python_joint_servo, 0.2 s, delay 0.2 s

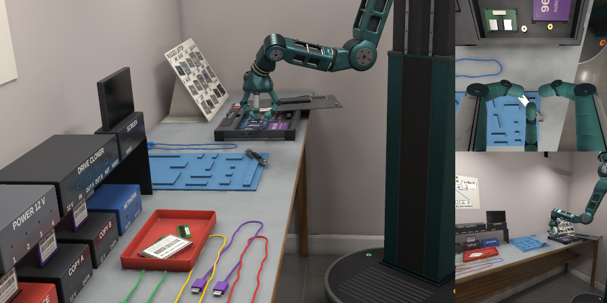R joints 30 12 96 -31 -81 -132, 404 -255 97, -1 -1 -100, -16 99 0, 27, tips 0 -22 137, 19 11 136, -19 11 136. Torso joints 776. Base. Camera 1638 1096 602, -60 -74 -31, -76 64 -6
arm.servo_j([0.529, 0.204, 1.667, -0.533, -1.407, -2.304])
arm.gripper.move(0.027)
arm.move_thumb(0.000, -0.022, 0.137)
arm.move_index(0.019, 0.011, 0.136)
arm.move_middle(-0.019, 0.011, 0.136)
torso.move(0.776)
base.move(0.000, 0.000, 0.000)

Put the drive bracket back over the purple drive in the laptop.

arm.servo_j([0.298, 0.342, 1.397, -0.623, -1.419, -2.039])
arm.gripper.move(0.028)
arm.move_index(0.020, 0.012, 0.136)
